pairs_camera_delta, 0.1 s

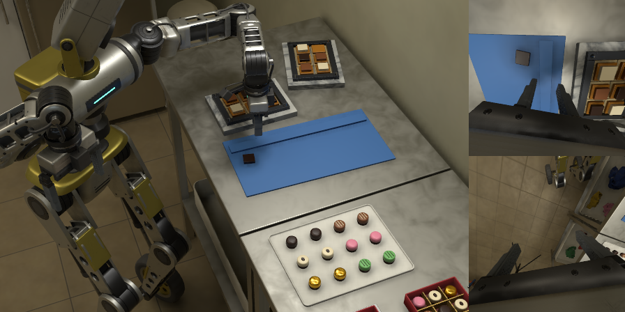R -316 62 1426, 4 72 69, 59 -57 57, 110. L 62 -82 1907, 4 72 69, -9 -68 72, 39. Base. Camera 1329, -4 -72 -69

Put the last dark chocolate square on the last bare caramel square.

R: position x=+0 y=+0 z=+0 | L: position x=-17 y=+35 z=-30 rotation rx=+0.0 ry=-0.4 rz=-0.3 | base forward=+0 left=+0 turn_left=+0.0
